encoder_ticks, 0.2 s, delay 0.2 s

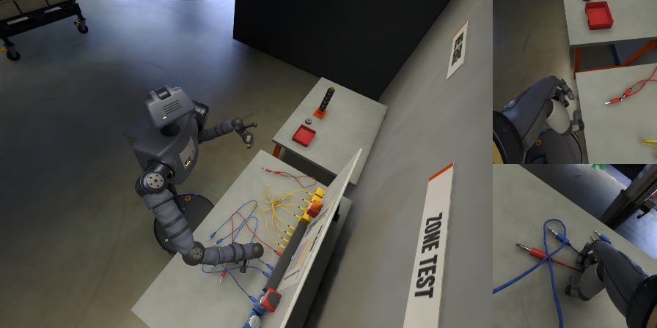R joints 57 33 -84 62 87 -102 -138, 454 -298 -4, -3 -20 -98, -99 16 0, 16, tips 17 25 107, 17 68 107, 6 43 74, -10 40 66, -22 39 59. L joints -14 13 28 138 16 -103 86, 364 374 138, 44 -42 -79, -9 -90 43, 14, tips 17 -27 107, 17 -67 108, 6 -44 74, -10 -40 66, -21 -39 59. Torso joints 813. Base. Camera 482 -579 1311, -8 57 -82, 95 29 11
2702,2426,1097,2748,3033,882,480,16,17,25,107,17,68,107,6,43,74,-10,40,66,-22,39,59,1884,2200,2369,3623,2232,879,3031,14,17,-27,107,17,-67,108,6,-44,74,-10,-40,66,-21,-39,59,813,0,0,2048

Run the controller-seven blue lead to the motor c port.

2702,2427,1097,2749,3034,882,480,8,17,30,107,18,62,108,6,44,73,-10,40,66,-21,39,59,1884,2199,2368,3623,2232,879,3031,14,17,-26,106,17,-67,108,6,-44,74,-10,-40,66,-21,-39,59,813,0,0,2048
